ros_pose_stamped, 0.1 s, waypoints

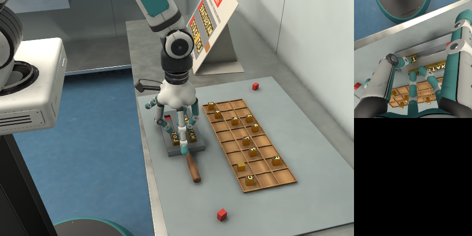R 447 -11 73, -4 -1 -100, 95 31 -4, 25, tips 0 -21 147, 110 -36 132, 12 16 147, -12 17 147, -107 -35 134. Base. Camera 345 -717 656, 11 78 -61, 98 -17 -4
pose: {position: {x: 0.4469, y: -0.0111, z: 0.0729}, orientation: {x: -0.588, y: -0.809, z: 0.017, w: 0.013}}
gripper: {position: 0.0247}
thumb: {thumb_x: 0.0000, thumb_y: -0.0206, thumb_z: 0.1465}
index: {index_x: 0.1103, index_y: -0.0359, index_z: 0.1315}
middle: {middle_x: 0.0118, middle_y: 0.0162, middle_z: 0.1467}
ring: {ring_x: -0.0120, ring_y: 0.0165, ring_z: 0.1468}
little: {little_x: -0.1074, little_y: -0.0348, little_z: 0.1341}
base: {forward: 0.0000, left: 0.0000, turn_left: 0.000}

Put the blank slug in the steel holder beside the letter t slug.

pose: {position: {x: 0.4768, y: -0.0400, z: 0.0741}, orientation: {x: -0.588, y: -0.809, z: 0.018, w: 0.014}}
gripper: {position: 0.0245}
index: {index_x: 0.1130, index_y: -0.0368, index_z: 0.1288}
middle: {middle_x: 0.0108, middle_y: 0.0153, middle_z: 0.1460}
ring: {ring_x: -0.0121, ring_y: 0.0165, ring_z: 0.1468}
little: {little_x: -0.1115, little_y: -0.0365, little_z: 0.1296}
base: {forward: -0.0001, left: 0.0001, turn_left: 0.000}
